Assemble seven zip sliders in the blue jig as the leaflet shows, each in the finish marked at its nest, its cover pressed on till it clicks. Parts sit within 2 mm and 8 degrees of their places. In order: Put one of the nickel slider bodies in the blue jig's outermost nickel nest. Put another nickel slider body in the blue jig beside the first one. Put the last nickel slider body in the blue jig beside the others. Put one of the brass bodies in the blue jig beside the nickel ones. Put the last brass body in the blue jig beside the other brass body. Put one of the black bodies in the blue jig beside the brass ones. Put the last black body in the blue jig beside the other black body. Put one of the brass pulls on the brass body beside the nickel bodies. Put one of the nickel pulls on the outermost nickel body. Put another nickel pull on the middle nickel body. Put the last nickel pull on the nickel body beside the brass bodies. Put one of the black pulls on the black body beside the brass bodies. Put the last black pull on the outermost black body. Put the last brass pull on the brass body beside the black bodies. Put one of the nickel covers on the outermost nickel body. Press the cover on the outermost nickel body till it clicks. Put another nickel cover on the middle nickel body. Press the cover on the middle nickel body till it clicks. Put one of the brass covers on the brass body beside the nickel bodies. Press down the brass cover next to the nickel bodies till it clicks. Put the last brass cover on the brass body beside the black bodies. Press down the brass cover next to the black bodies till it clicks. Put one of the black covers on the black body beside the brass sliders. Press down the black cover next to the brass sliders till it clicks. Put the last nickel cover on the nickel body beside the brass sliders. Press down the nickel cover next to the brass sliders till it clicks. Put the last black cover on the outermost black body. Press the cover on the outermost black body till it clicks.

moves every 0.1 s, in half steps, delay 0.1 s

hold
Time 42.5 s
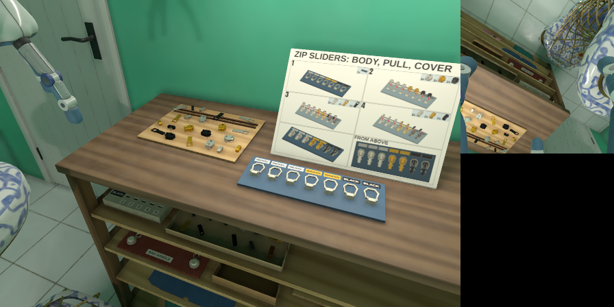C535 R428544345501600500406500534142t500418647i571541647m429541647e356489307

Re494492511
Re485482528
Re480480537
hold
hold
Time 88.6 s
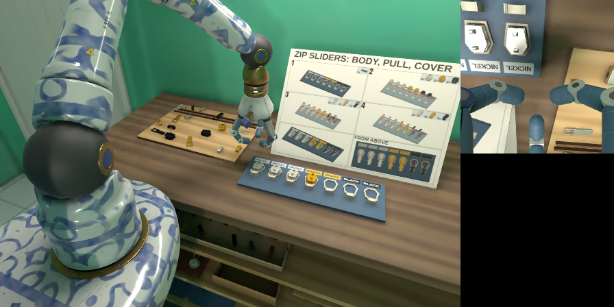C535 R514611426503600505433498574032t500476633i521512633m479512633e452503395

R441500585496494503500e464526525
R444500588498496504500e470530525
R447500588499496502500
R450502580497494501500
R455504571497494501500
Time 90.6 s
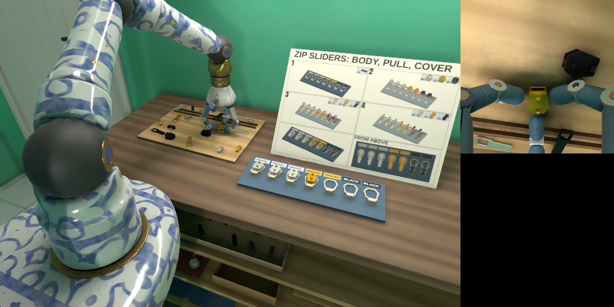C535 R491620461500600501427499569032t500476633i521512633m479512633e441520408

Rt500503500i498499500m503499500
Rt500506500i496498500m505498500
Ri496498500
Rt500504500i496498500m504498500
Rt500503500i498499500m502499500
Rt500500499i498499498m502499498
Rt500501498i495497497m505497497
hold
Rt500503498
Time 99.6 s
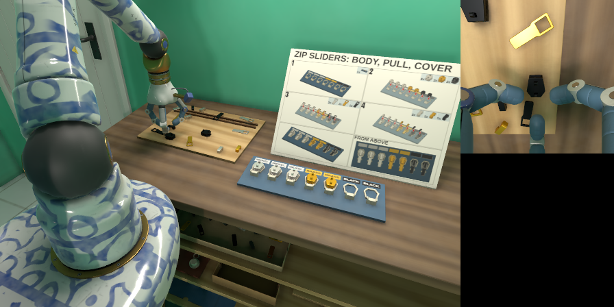C535 R450612448500600501418501443033t500475633i521512633m479512633e427497388

hold
R502512501
R501524503500498500500
R501528503
R502528501
R502524501
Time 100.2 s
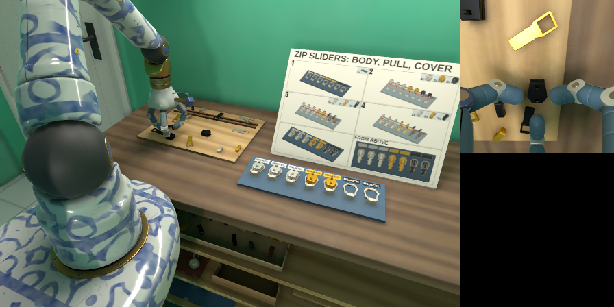C535 R450616448500600501418500442033t500475633i521512633m479512633e428500391

R500514500499500502500
R500506500
hold
hold
Rt500503500i497499500m503498500
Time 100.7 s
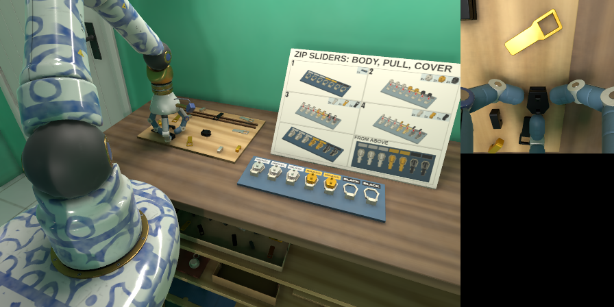C535 R450620449499600500419500442033t500475633i521512633m479512633e428502393

Rt500506500i495498500m505497500
hold
Rt500504500i495497500m505497500
Rt500499499i499499499m501499499
Rt500501498i497498497m504498497
Rt500502498i496497496m505498496
Ri496498498
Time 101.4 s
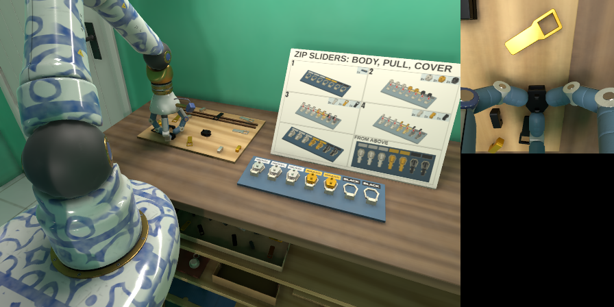C535 R450620449499600501418500442022t500480632i516509632m484509632e428501393

Rt500503499i496497498
Rm503498499
Rm502498500
R500498500t500502499i497498499m501499500
R500492500
R503482499e492492489
R512466493500504500500i498497498
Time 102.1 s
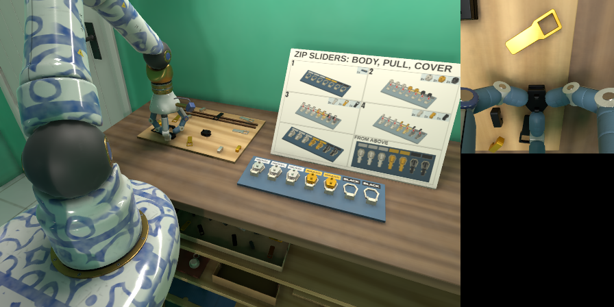C535 R450619449499600501418500442022t500480632i516510633m485509632e428501393

R527458484500508500500
R558466468500518500500
R583480458500528500500
R592490451500534500500e534488490
R593496449498534499500e531494495
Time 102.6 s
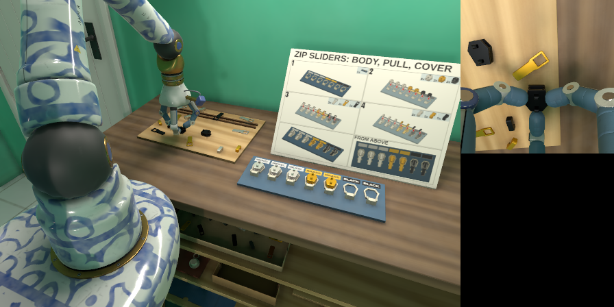C535 R465611441499600501410500457022t500480632i516509632m485509632e435495387

R592498451498534499500e536496499
R595500450500534500500e539498503
R595500450500532500500
R592500451498532499500
R594500452498534499500
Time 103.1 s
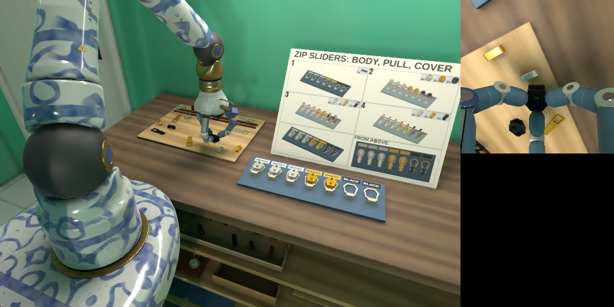C535 R489611429499600502401499485022t500480632i516509632m485509632e444494387

R594498452500534500500e543512507
R595498450500534500500e542514509
R595500450498534499500
R594500452499534497500
R594500452501534498500
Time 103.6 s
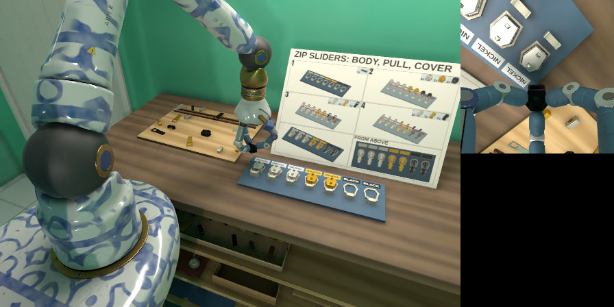C535 R518611414499600501402499521022t500480632i516509632m485509632e460498389

R593498449500532500500e555526506
R593498449500532500500e556530509
R594500452499534497500
R594500452499534497500t500503498m500498500
R595500450500534500500t500504498i498496498m501498500
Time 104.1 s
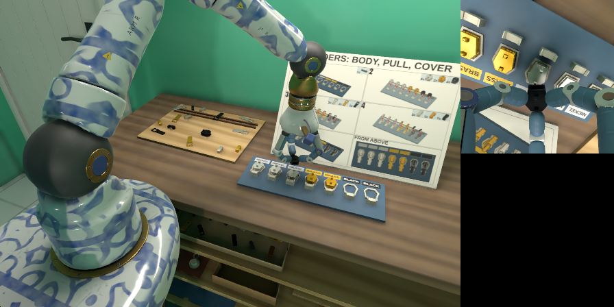C535 R542611402499600501412499548022t500480632i516509632m485509632e474505390

R594502452501534498500t500503498e566544492
R586506455501534498500e560546491
R575508460501532498500t500504498i497496498m502499499e557542488
R559512471501526498500i497496497m502499498
R541514480499520497500
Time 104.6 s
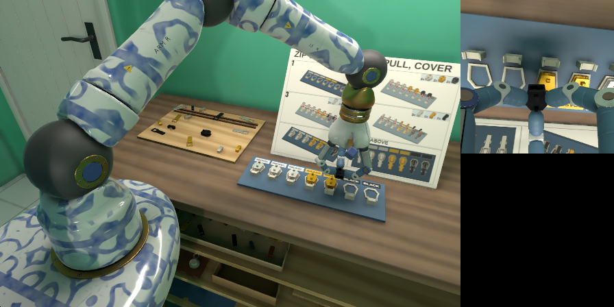C535 R566612389499600501432499574022t500480632i516509632m484508633e492517387

R520508490499512497500t500503498i497496498m501499499
Ri498497498
Rm501500500
hold
R500500500503500499500
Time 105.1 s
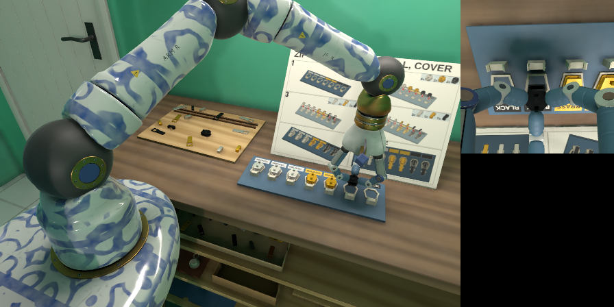C535 R572614386500600501440499580022t500480632i516509632m484508633e496521386

R498508499507498495500
R499518497511498492500
R498520499511498492500
R498518499509498495500
R497514501t500504498i497496498m502499499
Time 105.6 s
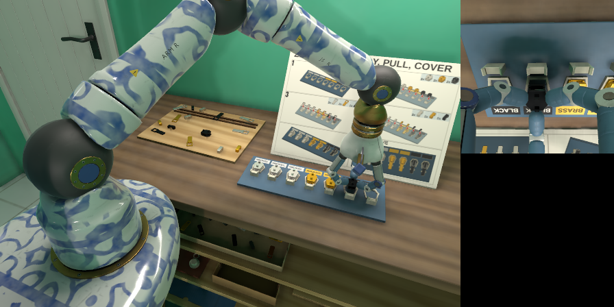C535 R572618386505600508439497579022t500480632i516509632m484508633e496518384

R500510500t500503498i498497498m501499499
hold
R500500500t500502499i498498499
Rt500501500i499499500m500499500
R500500500t500499500i501500500m499500500
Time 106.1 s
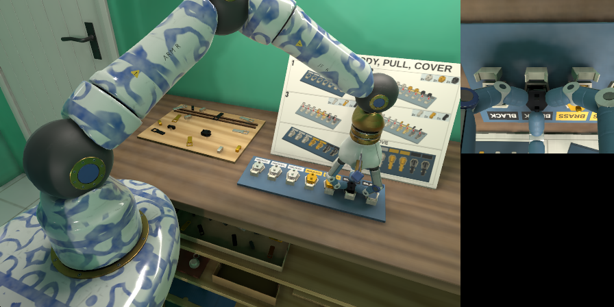C535 R572619386505599509439496579022t500480632i516509632m484508633e497518384

Rt500498500i501501500m499501500
Rt500497500i502501500m498502500
Rt500496500i504502500m495503500
Rm495503500
Rt500499500
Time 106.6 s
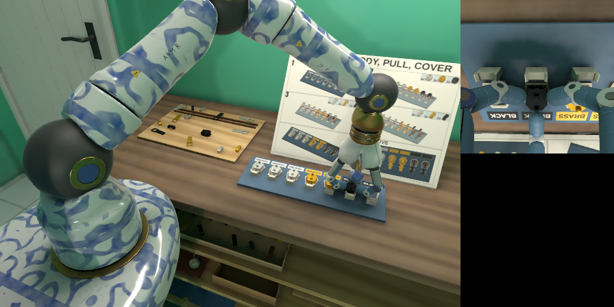C535 R572620386505599509439496579029t500476632i519511632m481510633e497518384

Ri501501500m499502500
Rm500501500
hold
hold
R500488500
R496474503
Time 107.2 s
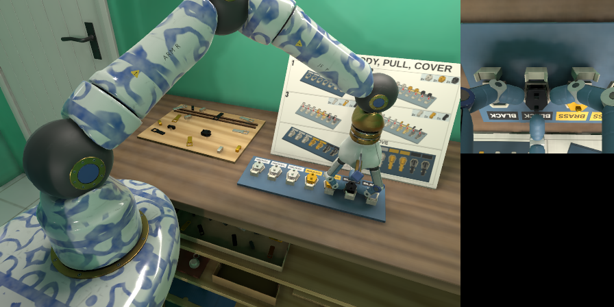C535 R572619386505599509439496579032t500476632i521512633m479512633e497518384

R483464512500506500500
R464462525502514501500e459472516
R440472542501524503500e440470527
R423484554501534503500e428472534
R416494559501540503500e423478536
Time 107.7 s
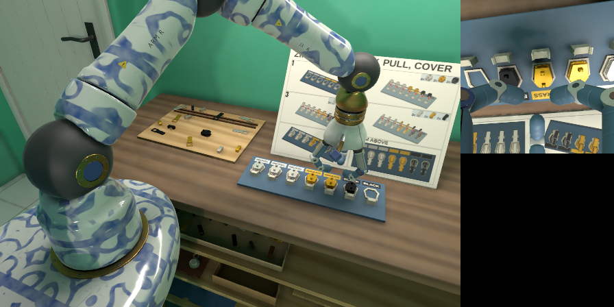C535 R559611395506599510454495588032t500476632i521512633m479512633e483510389

R413498560500540504500e422484533
R412500562500540504500e424490530
R413500560500540504500e423492527
R413500560500540504500e423498525
R415500561500540504500e425502522
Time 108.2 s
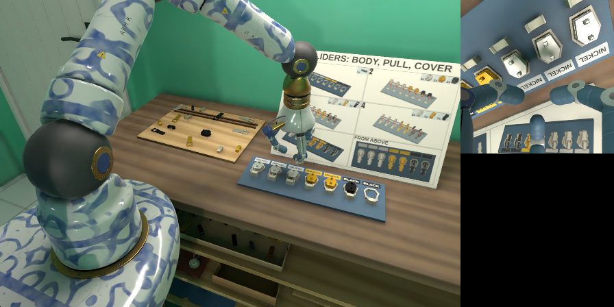C535 R535610412507599507491493599032t500476632i521512633m479512633e461507397

R415500561500540504500e426506520
R415500561500540504500e427508518
R415500561499540506500e429512514
R415500561499540506500e430516511
R417500562500540504500e433518510
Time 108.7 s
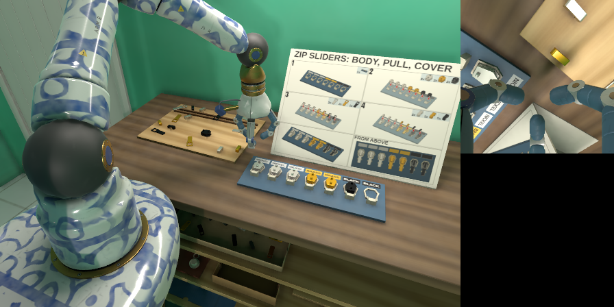C535 R513610427505600505527494596032t500476632i521512633m479512633e444509401

R417500562500540504500e437518507
R417500562499540506500e441522507
R419500563499540506500e447526508
R425502559499540506500e454528507
R435504553500538504500
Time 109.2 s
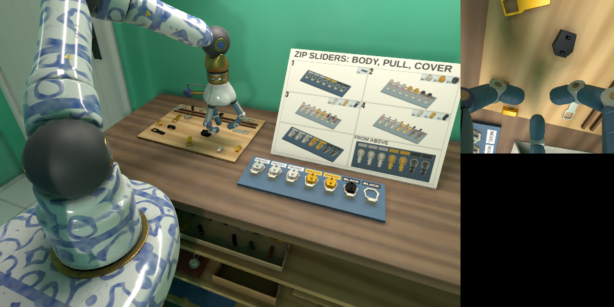C535 R488611446502600502564498577032t500476632i521512633m479512633e424517404

R447506541498532504500
R462506528498526504500
R481504515501514503500
hold
hold
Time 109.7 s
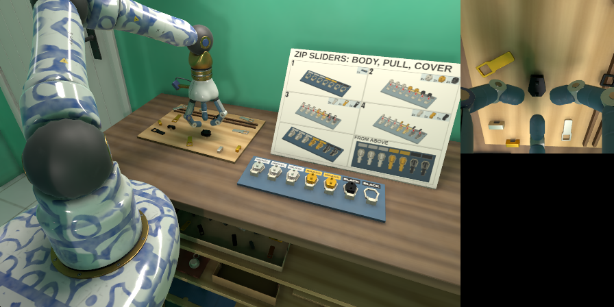C535 R479612452500600500578500563032t500476632i521512633m479512633e419520404

hold
R500512500
R501526498500502500500
R501530498
R500530500498502499500
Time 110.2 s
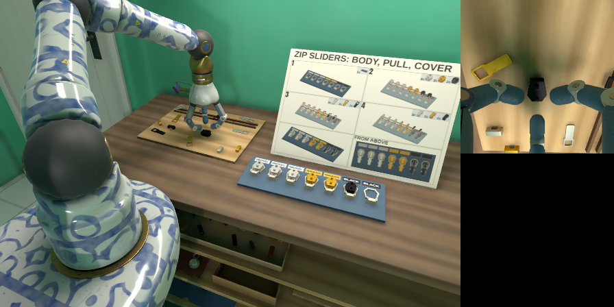C535 R479616452500600501578500562032t500476632i521512633m479512633e420521405

R500524500
R500516500
hold
hold
R500500500t500503500i498499500m503498500
